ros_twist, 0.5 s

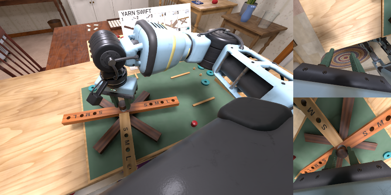R 451 -90 912, 1 -1 -100, 67 74 0, 32. L 415 354 1025, 0 0 -100, -63 -77 0, 50. Base. Head -30 51. Camera 192 -38 1266, 54 -32 -78, -51 -86 0

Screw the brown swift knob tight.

right_twist: {linear: {x: 0.000, y: 0.001, z: 0.000}, angular: {x: 0.00, y: 0.00, z: -0.63}}
right_gripper: {position: 0.048}
left_twist: {linear: {x: 0.000, y: 0.000, z: 0.000}, angular: {x: 0.00, y: 0.00, z: 0.00}}
left_gripper: {position: 0.050}
cmd_vel: {linear: {x: 0.000, y: 0.000}, angular: {z: 0.000}}
head: {pan: 0.00, tilt: 0.00}
